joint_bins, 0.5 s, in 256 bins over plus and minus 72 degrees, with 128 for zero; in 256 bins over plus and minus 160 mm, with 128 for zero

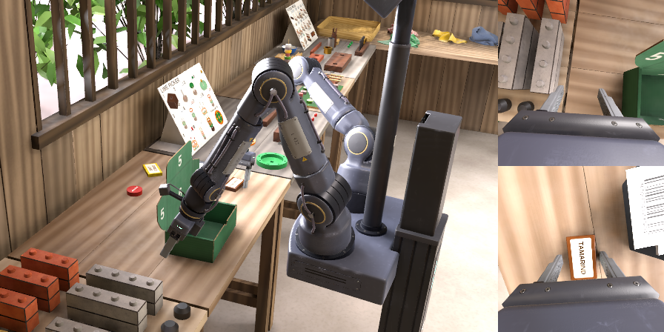R joints 16 56 -5 76 -3 45 -107, 544 -302 17, 0 23 -97, 100 1 0, 71. L joints -8 22 -36 127 44 3 -60, 423 343 138, 43 7 -90, 16 -99 0, 66. Torso joints 525. Base. Camera -310 1539 1030, 36 -83 -42, -90 -42 6

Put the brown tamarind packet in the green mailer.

128 128 128 128 128 128 128 138 128 128 128 128 128 128 128 153 128 128 128 128
